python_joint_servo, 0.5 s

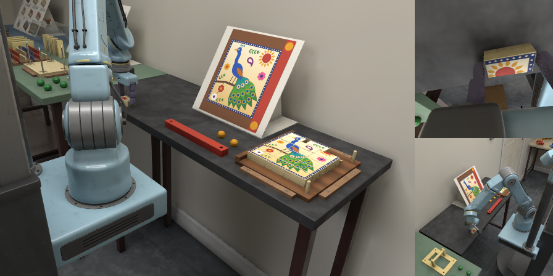R joints -61 29 -12 115 -2 42 35, 337 355 23, 0 0 -100, -5 -100 0, 64. Torso joints 424. Base. Camera -249 -681 443, 63 64 -45, 73 -68 4
arm.servo_j([-1.067, 0.507, -0.205, 2.011, -0.027, 0.738, 0.610])
arm.gripper.move(0.064)
torso.move(0.424)
base.move(0.000, 0.000, 0.000)

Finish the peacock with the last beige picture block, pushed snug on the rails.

arm.servo_j([-1.067, 0.507, -0.205, 2.011, -0.026, 0.737, 0.610])
arm.gripper.move(0.025)
